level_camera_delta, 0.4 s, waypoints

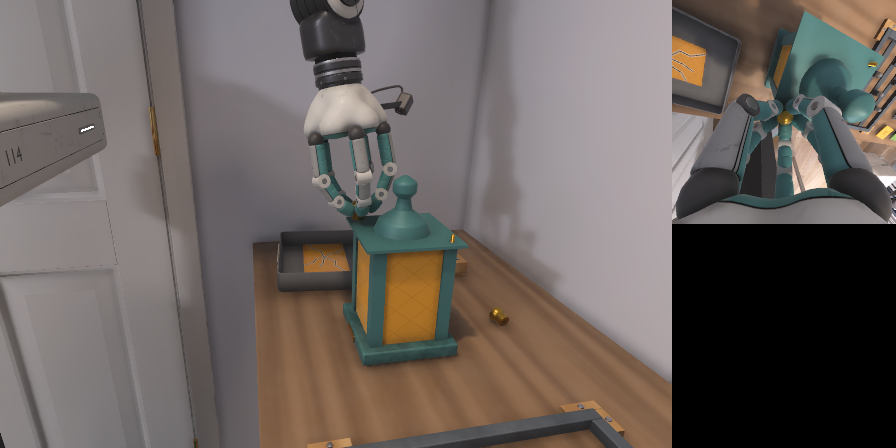R 30 165 539, 17 98 -12, -40 -4 -91, 15, tips 0 -16 146, 16 -5 147, 10 12 147, -7 12 146, -14 -5 145. Base. Camera 342, 0 34 94, 100 -1 0

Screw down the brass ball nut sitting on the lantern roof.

R501500501504524496502t500498500i501500500m501501500r500501501l499500500
